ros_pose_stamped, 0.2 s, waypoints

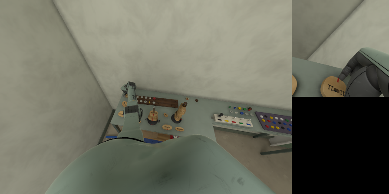R 746 -316 25, 2 -15 -99, 99 16 0, 34, tips 19 17 148, 20 87 150, 8 53 79, -14 50 70. Base. Head -40 54. Camera 87 -47 886, 46 -38 -81, -64 -77 0
pose: {position: {x: 0.7457, y: -0.3163, z: 0.0245}, orientation: {x: 0.647, y: 0.758, z: -0.049, w: 0.057}}
gripper: {position: 0.0337}
thumb: {thumb_x: 0.0195, thumb_y: 0.0168, thumb_z: 0.1483}
index: {index_x: 0.0196, index_y: 0.0866, index_z: 0.1502}
middle: {middle_x: 0.0081, middle_y: 0.0526, middle_z: 0.0786}
ring: {ring_x: -0.0135, ring_y: 0.0495, ring_z: 0.0699}
base: {forward: 0.0000, left: 0.0000, turn_left: 0.000}
head: {pan: -0.691, tilt: 0.936}

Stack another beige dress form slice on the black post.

pose: {position: {x: 0.7459, y: -0.3164, z: 0.0305}, orientation: {x: 0.648, y: 0.758, z: -0.048, w: 0.059}}
gripper: {position: 0.0189}
thumb: {thumb_x: 0.0200, thumb_y: 0.0246, thumb_z: 0.1478}
index: {index_x: 0.0204, index_y: 0.0793, index_z: 0.1486}
middle: {middle_x: 0.0081, middle_y: 0.0533, middle_z: 0.0771}
ring: {ring_x: -0.0135, ring_y: 0.0506, ring_z: 0.0688}
